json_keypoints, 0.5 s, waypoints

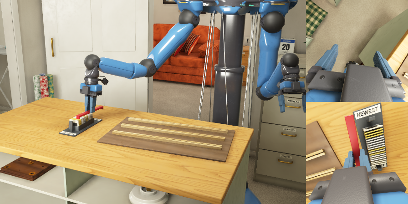R 593 -563 101, 15 -3 -99, -18 -98 0, 17. L 411 344 147, 45 17 -88, 36 -93 0, 94. Base. Camera 1998 205 629, -91 -29 -30, -31 95 1
{"right": {"points": [575.6, -560.3, 219.3, 596.4, -545.3, 100.7, 589.7, -581.6, 100.6]}, "left": {"points": [357.4, 323.2, 252.3, 431.2, 290.3, 146.8, 390.5, 396.7, 146.7]}, "base": [0.0, 0.0, 0.000]}

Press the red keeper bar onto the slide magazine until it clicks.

{"right": {"points": [559.0, -619.2, 209.8, 578.4, -606.0, 91.2, 575.6, -635.0, 91.1]}, "left": {"points": [357.3, 323.2, 252.3, 431.1, 290.4, 146.8, 390.4, 396.8, 146.7]}, "base": [0.2, -0.1, 0.000]}
